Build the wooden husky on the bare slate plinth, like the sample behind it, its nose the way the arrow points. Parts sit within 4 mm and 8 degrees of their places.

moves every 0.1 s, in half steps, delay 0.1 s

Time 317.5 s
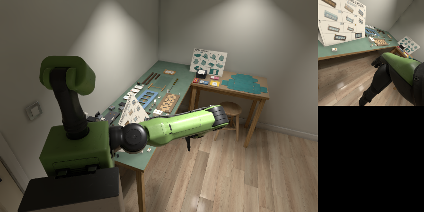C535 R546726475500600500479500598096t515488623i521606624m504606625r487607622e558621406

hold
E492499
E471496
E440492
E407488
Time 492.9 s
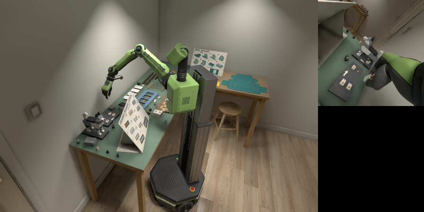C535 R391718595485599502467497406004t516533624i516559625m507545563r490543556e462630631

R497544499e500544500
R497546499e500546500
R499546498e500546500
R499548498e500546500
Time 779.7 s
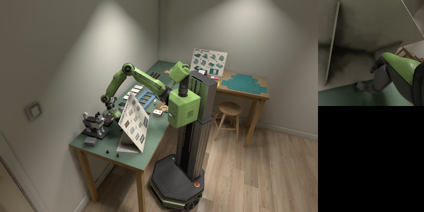C535 R424747546510599497573490432024t515520625i515574625m507544574r490540566e441653592

R500500502
hold
R500500500
hold
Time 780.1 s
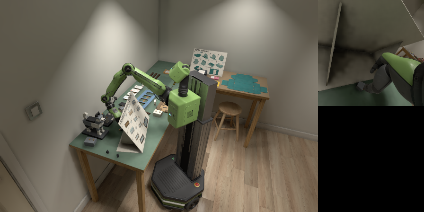C535 R424747547510599497573490432024t515520625i515574625m507544574r490540566e441653593

hold
R502516500500500502500
R504534500503500506500
R504542498503502506500
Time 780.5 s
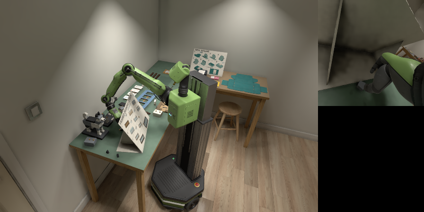C535 R424751547509600497573492432024t515520625i515574625m507544574r490540566e440654592

R504538498503502506500
R502524500
hold
hold
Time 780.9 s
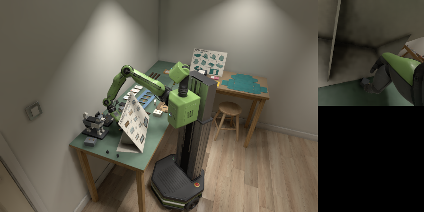C535 R425756547506600498572494431024t515520625i515574625m507544574r490540566e439657591

hold
R498510500506500501500
R496520502512500501500
R498520500508500501500
R500516500500500504500
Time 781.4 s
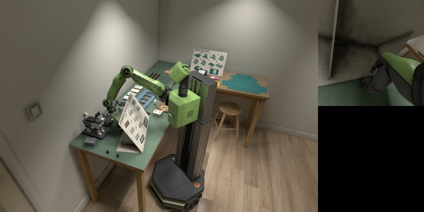C535 R424758548506600502572497431024t515520625i515574625m507544574r490540566e438657588

R500516502496500504500
R500518502496500504500
R500516500496500504500
R502510498498500504500
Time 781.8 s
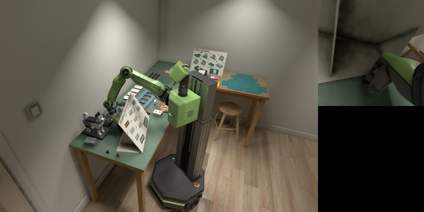C535 R424762548503600502572499431024t515520625i515574625m507544574r490540566e437658589

hold
R500502500
hold
hold
Rt500506500i500496501
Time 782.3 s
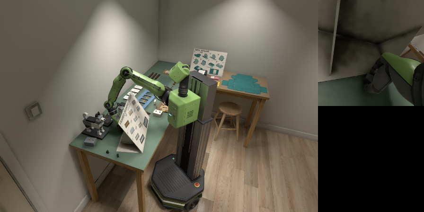C535 R424763548502600501572499431023t515520625i515573625m507544574r490540566e437659589

hold
Rt500506500i500495500
Rt499505500i500492500
Rt499505499i500492499
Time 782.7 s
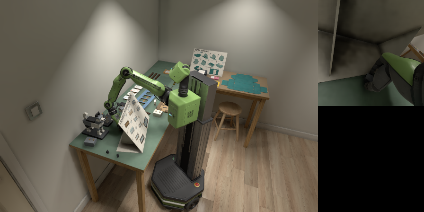C535 R424763548502600501572499431016t516526625i515571626m507544574r490540566e437659589

Rt500505500i501492500
Rt500504500i501491499
Rt500503500
Rt500500499i500495499
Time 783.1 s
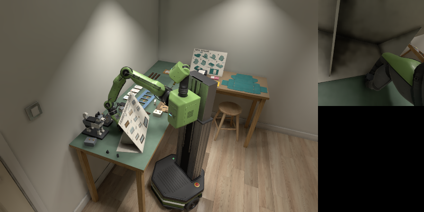C535 R424763548502600501572499431009t515530625i515565626m507544574r490540566e437659589

Rt501505498i501493498
Rt501510497i502489497m500500497r500500497
Rt501511497i502488496
R498502502m500500497r500500497
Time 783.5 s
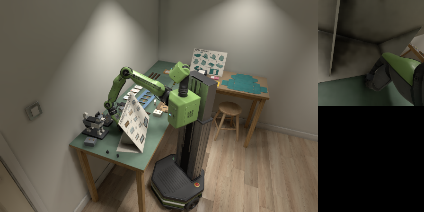C535 R424763548502600501572499431007t515531624i515564626m507544572r490540563e437659589

R498498502498500500500m500500497r500500497
R500494500t500506499i501493499m500500497
R500492500498500498500t500504499i500495499m500500497r500500497
R500488498498500496500t500505499m500500497r500501498
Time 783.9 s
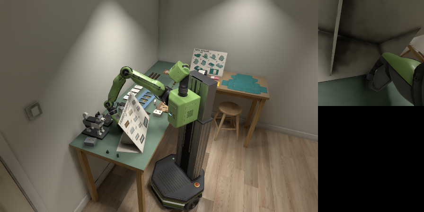C535 R424762548502600500572499431008t515531624i515564626m507544569r490540561e437658590

R498482498498500496500
R498476500497498494500i501495499m499500500r500501500
R500470502499498494500
R500476500500498496500
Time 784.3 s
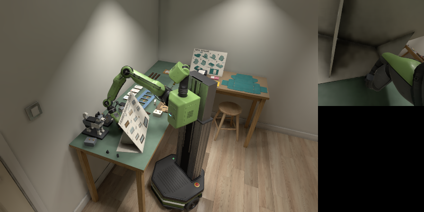C535 R424758548505600498573495432008t515530624i515564626m506544567r490541559e439658591

R500488500
R500498500
hold
hold
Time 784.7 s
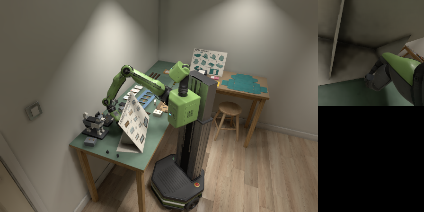C535 R424756548506600498573494432008t515530624i515564626m506544567r490541559e439656591

R500494500
R500482500e500484502
R500466500e500466500
R502452500e500454500
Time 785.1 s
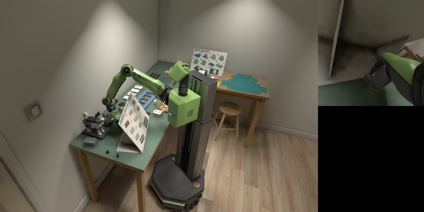C535 R424752548506600498573494432008t515530624i515564626m506544567r490541559e439653591

R502448500e502452502
R502450500e500454502
R500462502e498458500
R500478502
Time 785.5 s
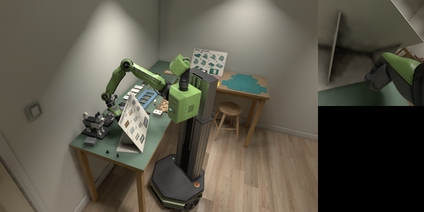C535 R424742548507600498573494432008t515530624i515564626m506544567r490541559e439645592

hold
hold
hold
hold
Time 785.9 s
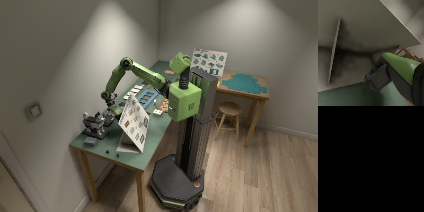C535 R424741548507600498573494432008t515530624i515564626m506544567r490541559e439642591

R491492505492502503500
R477486511483502506500
R464480520475504511500
R459474525469504514500
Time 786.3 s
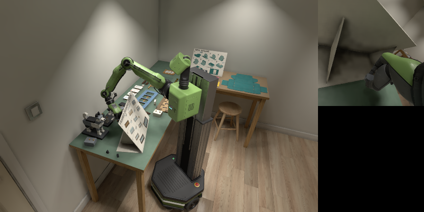C535 R419738550502599487572489432008t515530624i515564626m506544567r490541559e441644599

R459472527467504514500
R461474529468504516500
R465476528470504516500
R467478530470504516500
